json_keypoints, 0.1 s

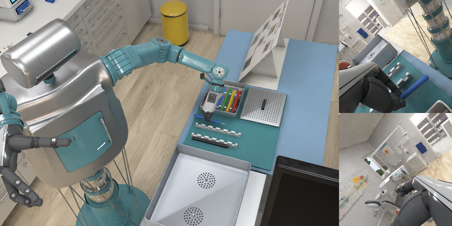R 510 -152 705, 83 55 -10, 54 -84 -11, 96, tips 15 -12 123, 21 106 124, 4 106 125. L 211 530 39, 1 -1 -100, -46 89 -2, 0, tips 15 -35 125, 16 -56 126, 6 -44 68. Base. Camera 947 -158 1233, -55 36 -75, 63 77 -9
{"right": {"points": [409.9, -217.5, 718.0, 478.4, -103.4, 711.6, 540.8, -200.4, 699.3], "thumb": [15.0, -12.0, 123.1], "index": [21.2, 105.6, 124.3], "middle": [4.0, 106.3, 125.3]}, "left": {"points": [209.5, 531.3, 159.3, 206.0, 538.7, 39.2, 215.1, 520.9, 39.5], "thumb": [14.9, -35.1, 125.0], "index": [16.1, -55.7, 125.6], "middle": [6.5, -43.7, 68.5]}, "base": [0.0, 0.0, 0.000]}

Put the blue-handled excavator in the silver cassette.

{"right": {"points": [409.9, -217.5, 718.1, 478.3, -103.3, 711.8, 540.7, -200.3, 699.4]}, "left": {"points": [210.3, 530.9, 184.3, 206.7, 538.0, 64.1, 215.8, 520.2, 64.5], "thumb": [16.1, -43.3, 122.9], "index": [17.0, -48.0, 122.9], "middle": [6.4, -43.7, 67.5]}, "base": [-0.2, 0.1, 0.000]}
